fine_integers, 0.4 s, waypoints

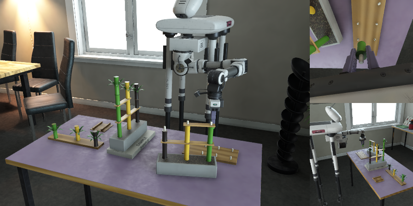R 627 314 206, 0 0 -100, -94 -33 0, 22. Base. Camera 1856 613 761, -84 -42 -35, -45 89 -1
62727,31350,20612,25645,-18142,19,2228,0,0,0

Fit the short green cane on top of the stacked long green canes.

72397,33809,31966,25671,-18153,17,42,-1,1,0
